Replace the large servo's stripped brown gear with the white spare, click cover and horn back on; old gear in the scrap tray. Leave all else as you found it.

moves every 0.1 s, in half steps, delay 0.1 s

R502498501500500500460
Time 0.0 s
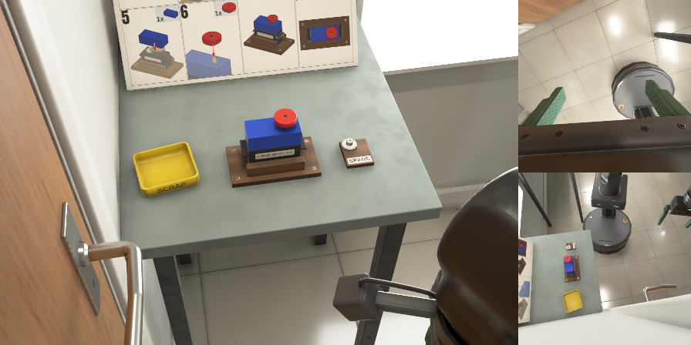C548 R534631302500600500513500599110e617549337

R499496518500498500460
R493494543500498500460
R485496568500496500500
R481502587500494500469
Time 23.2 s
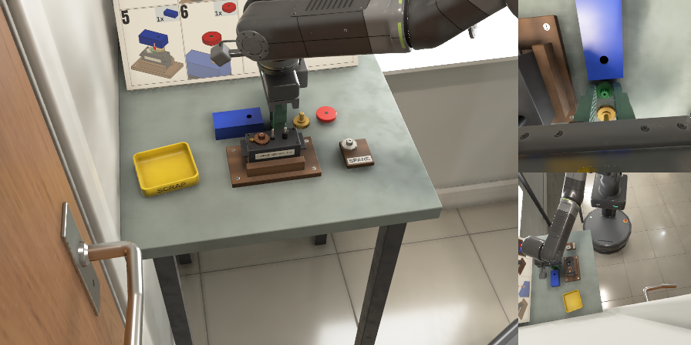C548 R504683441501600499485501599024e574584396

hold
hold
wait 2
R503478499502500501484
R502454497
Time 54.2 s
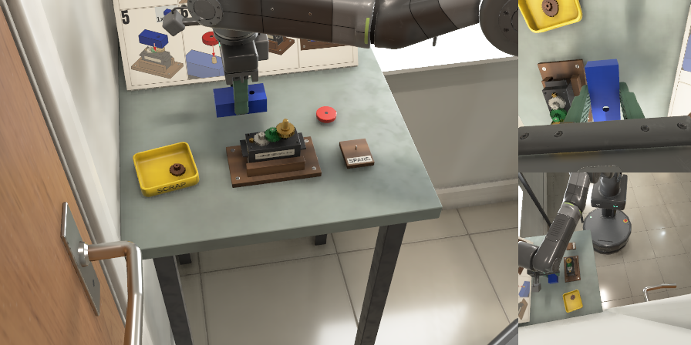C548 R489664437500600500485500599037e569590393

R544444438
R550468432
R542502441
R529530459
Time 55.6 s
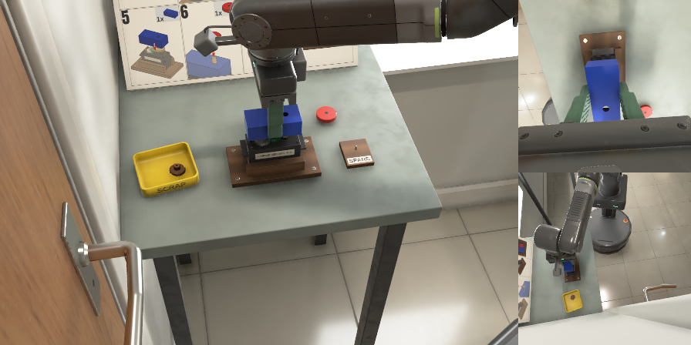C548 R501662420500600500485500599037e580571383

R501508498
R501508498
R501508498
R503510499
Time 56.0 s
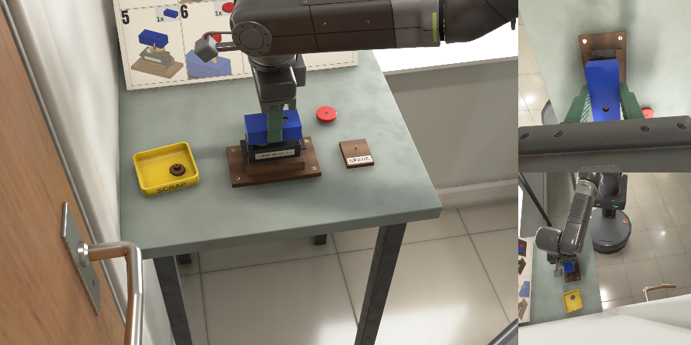C548 R501664420500600500485500599037e580572383

R503510499
R501508498
R501504498
hold
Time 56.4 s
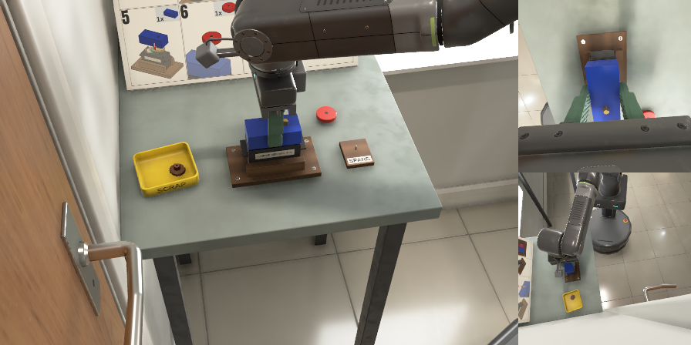C548 R501666420500600500485500599037e579573383

hold
hold
R501506498
R501514498
R501520498
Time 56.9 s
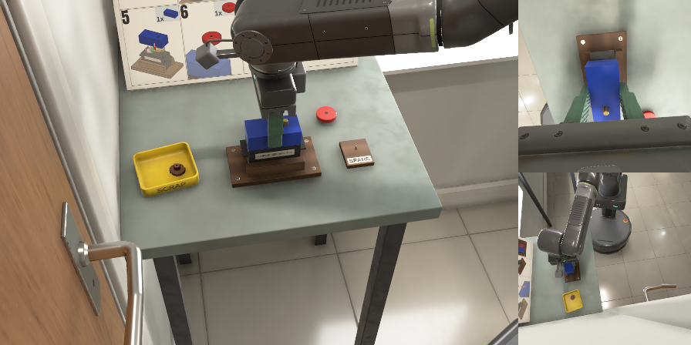C548 R501667420500600500485500599037e579573383

R502524497
hold
R502522497
R502512497
R502502497
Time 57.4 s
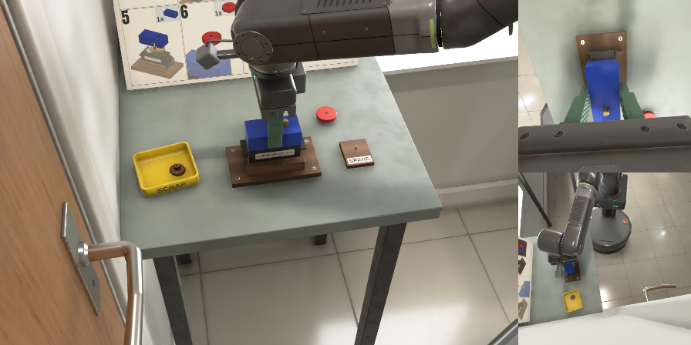C548 R501667420500600500485500599037e578573383

R502496497
R502492497
hold
hold
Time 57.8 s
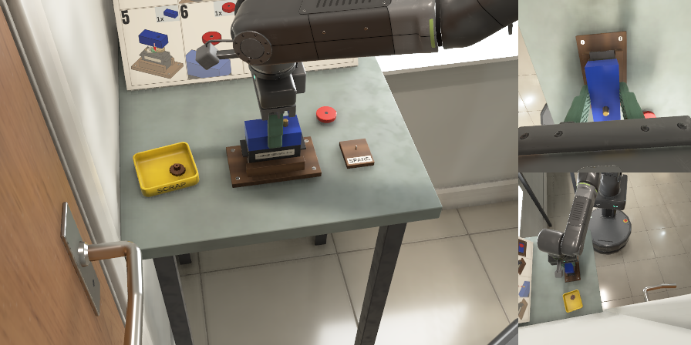C548 R501667420500600500485500599037e579573383

R502494497500500500510
R502496497500500500517
hold
hold
hold
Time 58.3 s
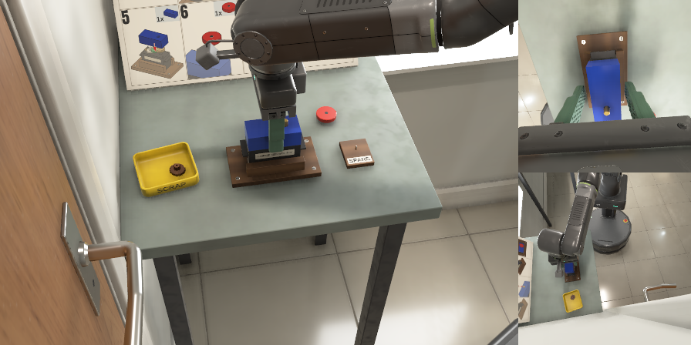C548 R501667419500600500485500599054e579573383

R502494501
R502474501
R505452503500500500496
R525450521
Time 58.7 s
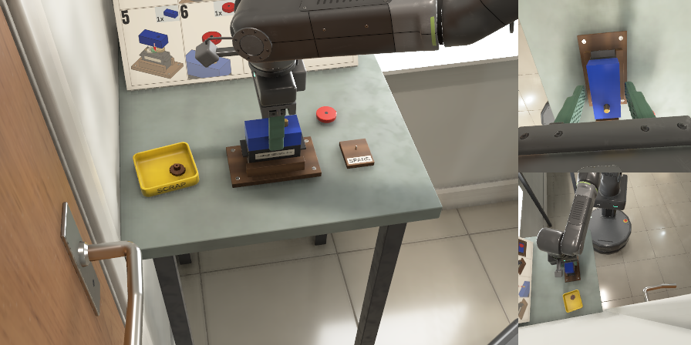C548 R501665420500600500485500599054e579572383

R544464544
R556486559
R562506564
R562524564
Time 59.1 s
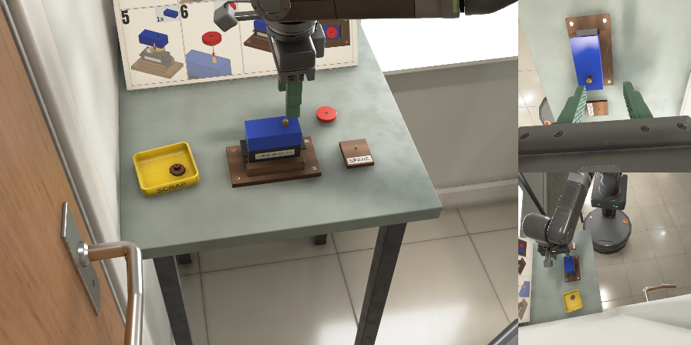C548 R509657428500600500485500599050e586567386

R559540558
R547558546
R537568536
R522564522
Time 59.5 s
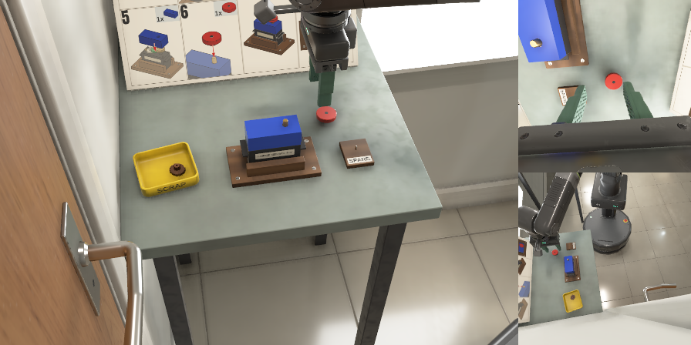C548 R521666441500600499485501599050e589566393

R509550508
R504528500
hold
hold
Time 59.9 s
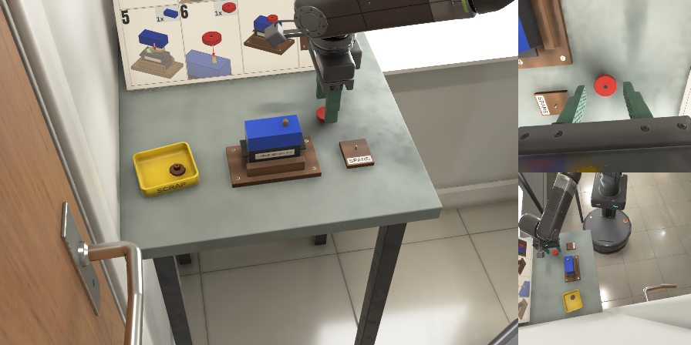C548 R524677444500600499485501599050e587570396

hold
R499512497
R499524497
R501522498
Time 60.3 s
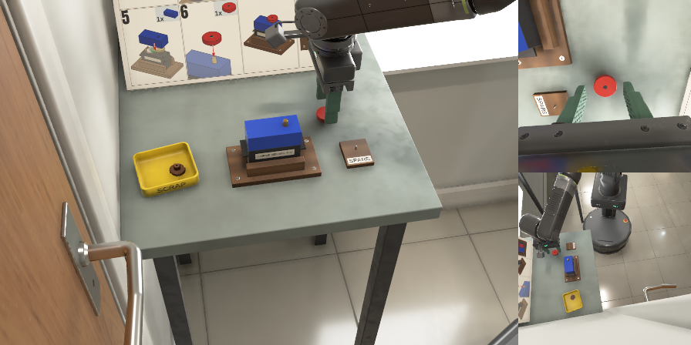C548 R524678444500600500485500599050e586570397

R503514499
hold
hold
R501498498500500500471
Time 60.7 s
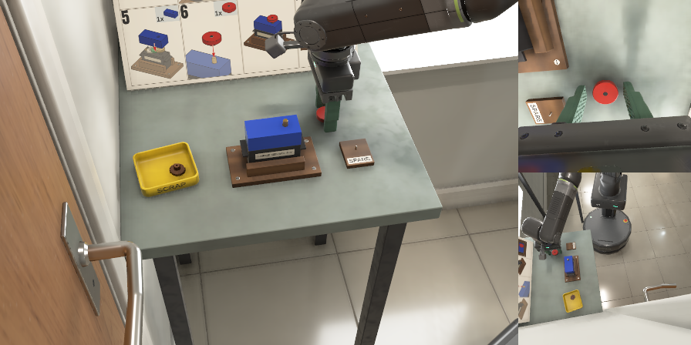C548 R524682444500600500485500599050e585572397

hold
hold
hold
hold
hold
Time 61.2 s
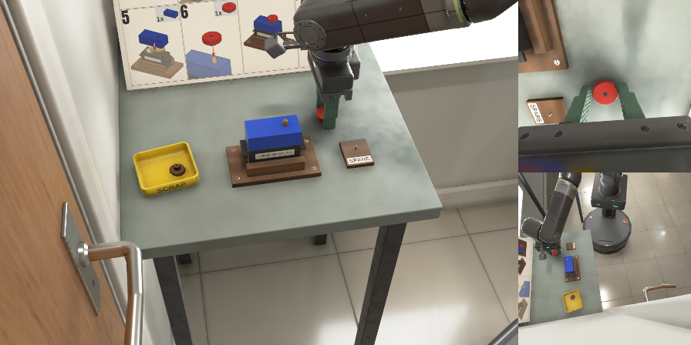C548 R524682444500600499485501599033e585572397

hold
hold
R501474498
R499448497
R494426487
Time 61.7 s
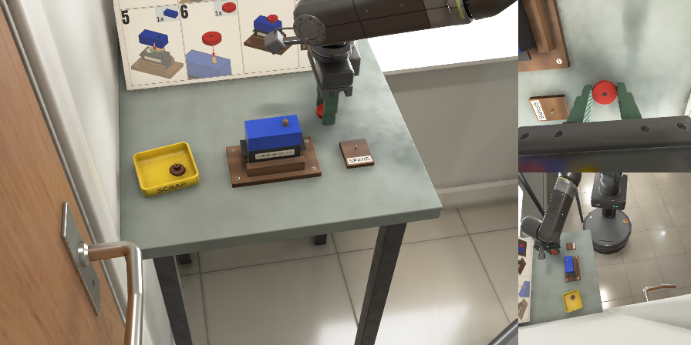C548 R524679444500600500485501599032e586571397

R483416474
R473420459
R463430448
R454446436
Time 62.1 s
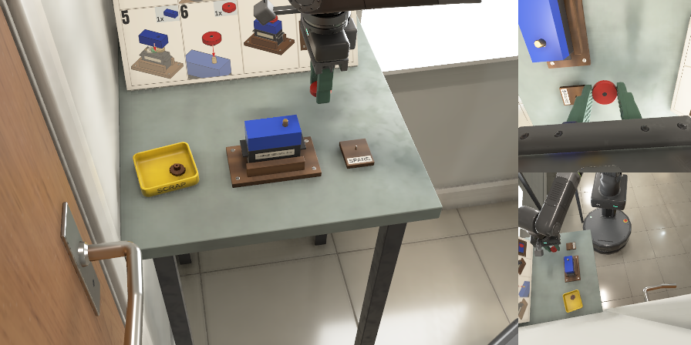C548 R520664439500600500485500599032e590565392

R448462430
R450482431
R457500440
R475512464
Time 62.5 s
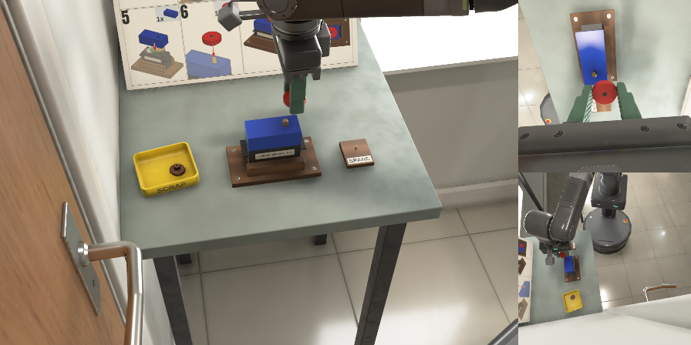C548 R508655423501600500485500599032e587566384

R494518490
R503510499
hold
hold
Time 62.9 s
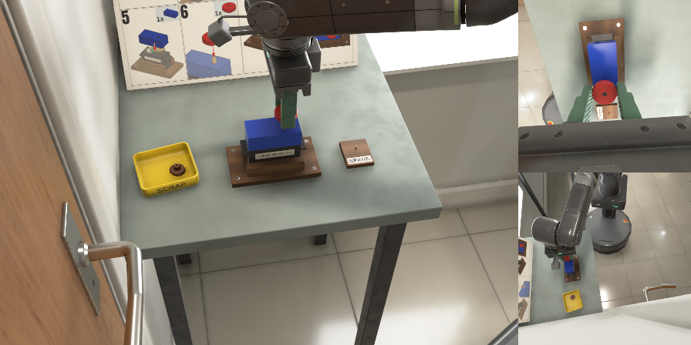C548 R506658420500600499485501599032e584567383

R501500498
R503504499
R503506499
R502506501
R501506498
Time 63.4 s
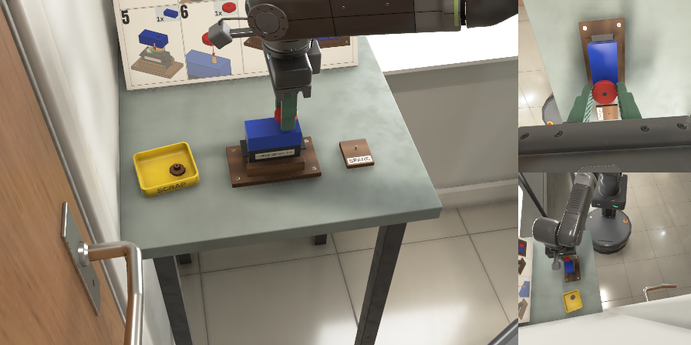C548 R506659420500600500485501599032e584568383

R501510498
R503512499
R500500500500500500500
R501500498
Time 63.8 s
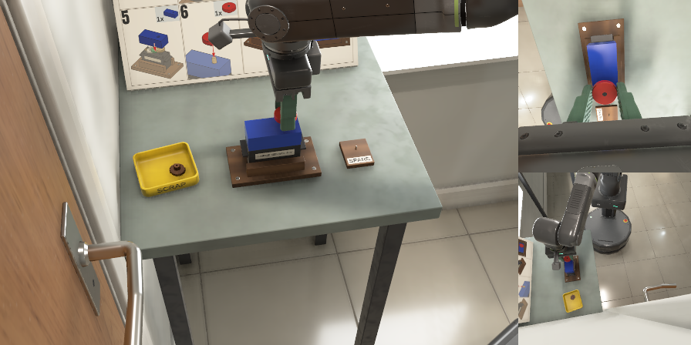C548 R506659420500600500485500599032e584568383

hold
hold
hold
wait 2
R505498499
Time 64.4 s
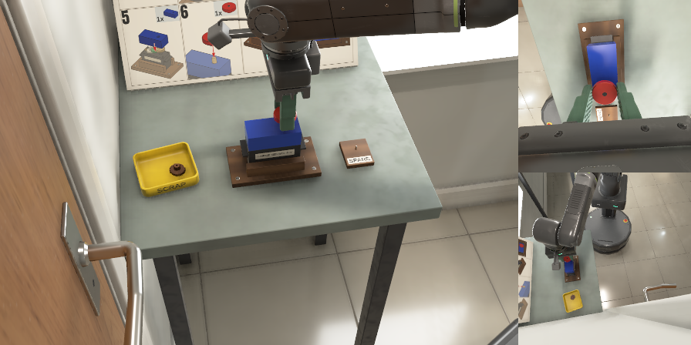C548 R506659420500600500485500599032e584568383

hold
R503500499
R501504498
R501508498
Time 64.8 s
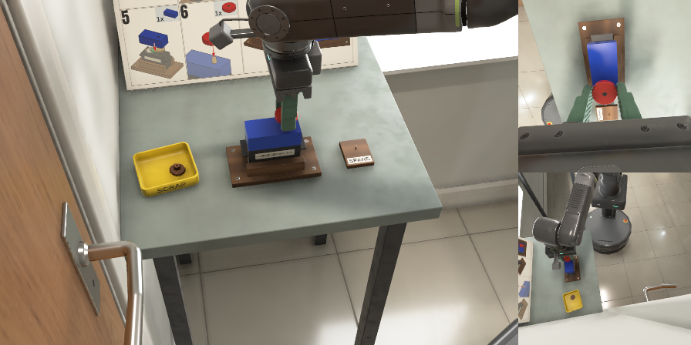C548 R506659420500600500485500599032e584567383

R501512498
hold
R504504498
hold
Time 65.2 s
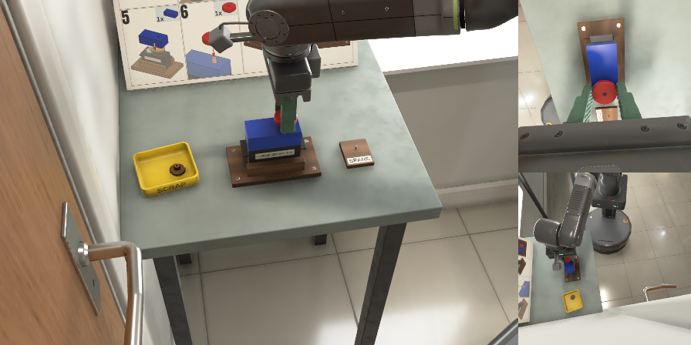C548 R506661420500600500485500599032e584568383

hold
R503510499
R503516499
R504520498
R504524498
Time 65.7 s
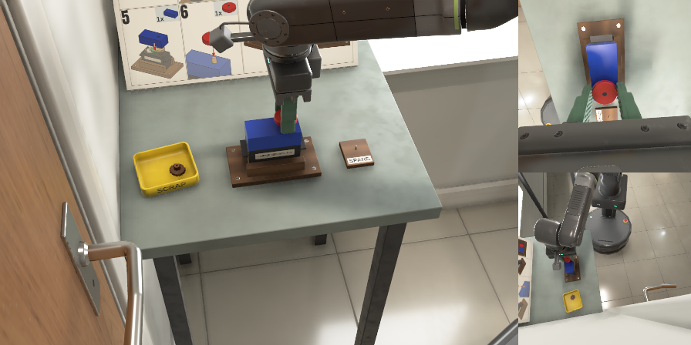C548 R506661420499600500485500599032e584568383

R502524497
hold
R504516498
R504506498
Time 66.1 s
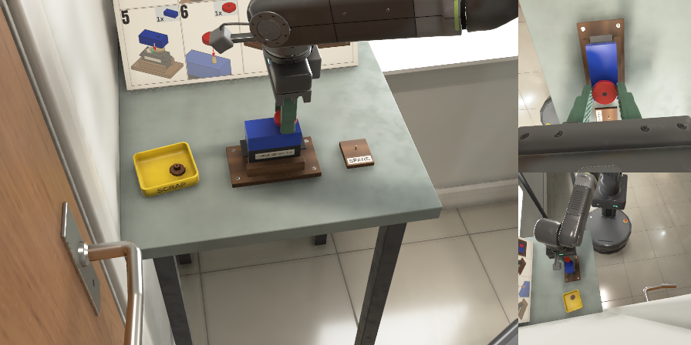C548 R506661420499600500485499599032e583568383

R504500498
R504496498
R504494498
hold
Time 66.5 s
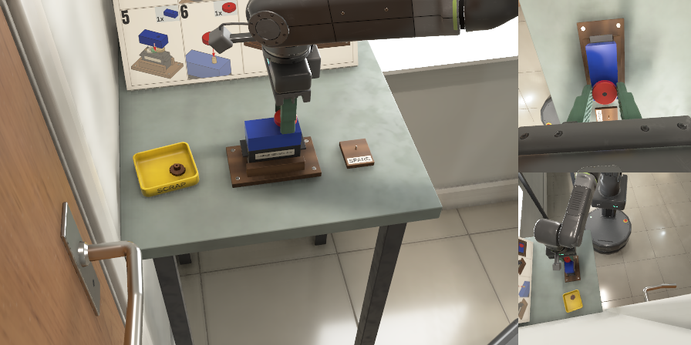C548 R506661420500600500485500599032e584568383

hold
hold
R502498497500500500512
R502502497500500500522
hold
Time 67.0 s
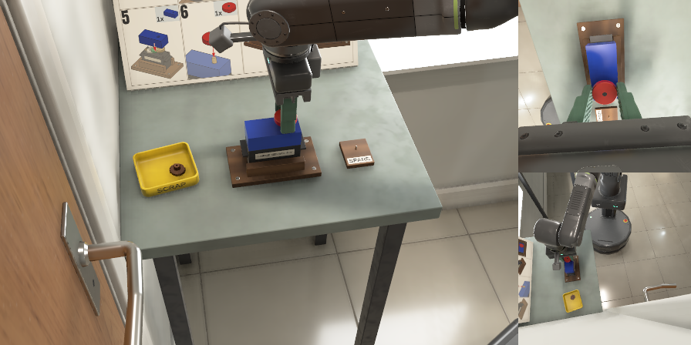C548 R506661420500600500485500599032e584568383

R504500498498500499500
hold
R500496500
R500484500
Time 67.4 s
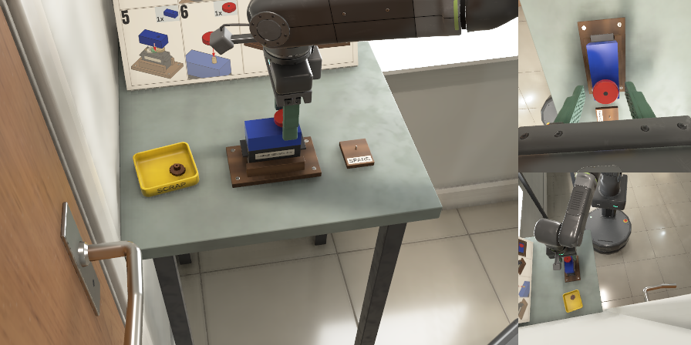C548 R506661420500600500485500599054e584568383

R501468498
R503444499
R503430499
R503432499
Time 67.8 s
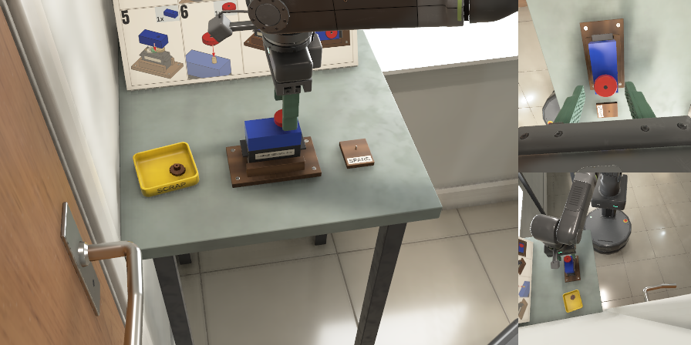C548 R506656420500600500485500599054e586566382

R501446498
R501470498
hold
R503498499
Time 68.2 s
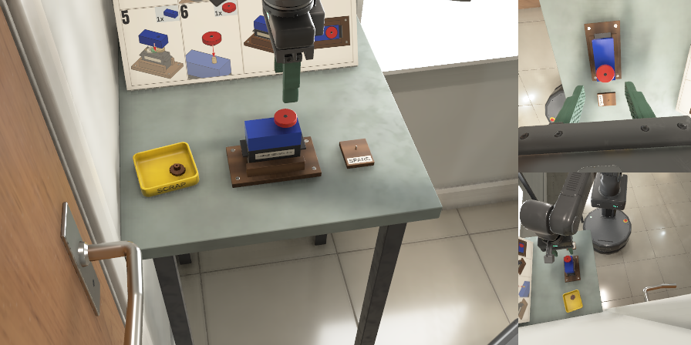C548 R506643420500600500485500599054e588564382

hold
hold
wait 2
R502500501
hold
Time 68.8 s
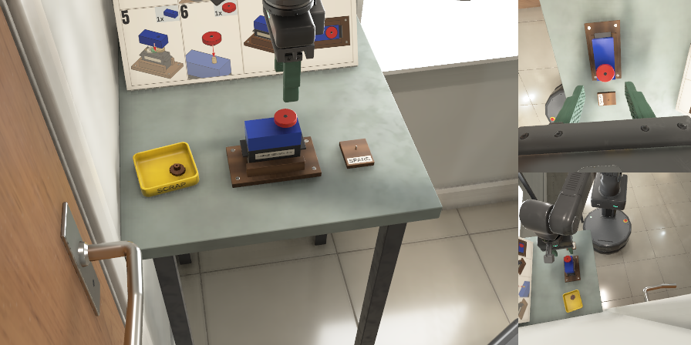C548 R506643420500600500485500599054e588564382

R501500498
hold
hold
hold
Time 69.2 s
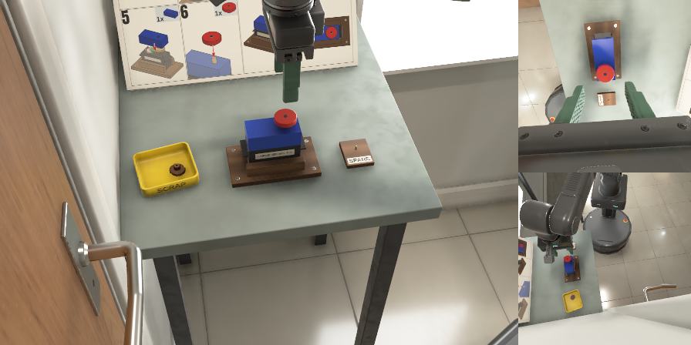C548 R506643420500600500485500599054e588564382

hold
R503498499
hold
hold
